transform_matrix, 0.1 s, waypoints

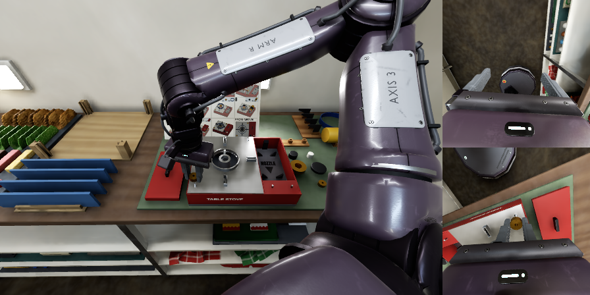R 423 -170 132, 0 1 -100, 78 62 0, 25. L 354 449 162, 0 0 -100, 71 -71 0, 110. Base. Head -36 43. Camera 122 -47 539, 59 -43 -68, -59 -81 0
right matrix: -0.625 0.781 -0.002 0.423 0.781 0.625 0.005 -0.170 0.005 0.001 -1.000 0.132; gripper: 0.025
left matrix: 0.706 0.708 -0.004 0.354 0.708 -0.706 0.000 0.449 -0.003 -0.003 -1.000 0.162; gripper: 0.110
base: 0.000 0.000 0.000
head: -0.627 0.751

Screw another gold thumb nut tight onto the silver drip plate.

right matrix: -0.624 0.781 0.000 0.423 0.781 0.624 0.007 -0.170 0.005 0.004 -1.000 0.129; gripper: 0.000
left matrix: 0.706 0.708 -0.004 0.354 0.708 -0.706 0.001 0.449 -0.002 -0.004 -1.000 0.162
base: 0.001 0.000 0.001
head: -0.626 0.759
